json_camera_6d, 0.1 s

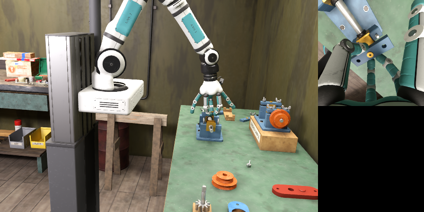R 242 26 1354, 11 94 31, -6 32 -95, 23, tips 0 -21 147, 99 -32 140, 11 15 146, -11 15 146, -89 -29 145. Base. Camera 528, 4 -96 -28
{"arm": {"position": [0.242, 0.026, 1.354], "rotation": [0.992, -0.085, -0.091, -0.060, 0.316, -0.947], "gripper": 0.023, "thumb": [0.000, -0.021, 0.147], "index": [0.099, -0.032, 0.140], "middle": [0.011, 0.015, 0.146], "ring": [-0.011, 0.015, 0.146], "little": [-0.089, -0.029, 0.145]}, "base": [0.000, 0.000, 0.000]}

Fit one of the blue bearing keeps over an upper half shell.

{"arm": {"position": [0.243, 0.031, 1.367], "rotation": [0.994, 0.044, -0.098, -0.107, 0.289, -0.951], "gripper": 0.008, "thumb": [0.000, -0.009, 0.140], "index": [0.099, -0.032, 0.141], "middle": [0.011, 0.005, 0.142], "ring": [-0.011, 0.006, 0.142], "little": [-0.089, -0.029, 0.145]}, "base": [0.000, 0.000, 0.000]}
